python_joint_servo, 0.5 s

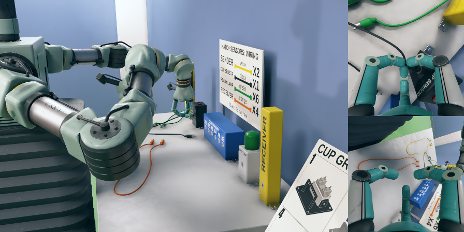R joints 66 55 -51 133 137 -79 53, 329 -83 249, -13 77 -63, 76 48 43, 34, tips 0 -25 133, 22 12 133, -22 12 133. L joints 85 42 -99 52 -125 91 46, 622 475 48, 8 20 -98, 48 85 21, 5, tips 0 9 132, 8 -6 133, -8 -10 133. Torso joints 399. Base. Camera 240 -1177 530, 19 94 -27, 98 -21 -3
right.servo_j([1.151, 0.954, -0.886, 2.318, 2.383, -1.374, 0.920])
right.gripper.move(0.034)
right.move_thumb(0.000, -0.025, 0.133)
right.move_index(0.022, 0.012, 0.133)
right.move_middle(-0.022, 0.012, 0.133)
left.servo_j([1.486, 0.740, -1.726, 0.905, -2.175, 1.580, 0.800])
left.gripper.move(0.005)
left.move_thumb(0.000, 0.009, 0.132)
left.move_index(0.008, -0.006, 0.133)
left.move_middle(-0.008, -0.010, 0.133)
torso.move(0.399)
base.move(0.000, 0.000, 0.000)

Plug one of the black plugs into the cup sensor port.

right.servo_j([1.150, 0.954, -0.886, 2.314, 2.384, -1.375, 0.918])
right.move_thumb(0.000, -0.025, 0.132)
right.move_index(0.021, 0.013, 0.133)
right.move_middle(-0.021, 0.013, 0.133)
left.servo_j([1.495, 0.790, -1.729, 1.016, -2.199, 1.578, 0.857])
left.gripper.move(0.003)
left.move_thumb(0.000, 0.010, 0.132)
left.move_index(0.008, -0.004, 0.132)
left.move_middle(-0.008, -0.005, 0.132)
base.move(0.001, 0.000, -0.003)
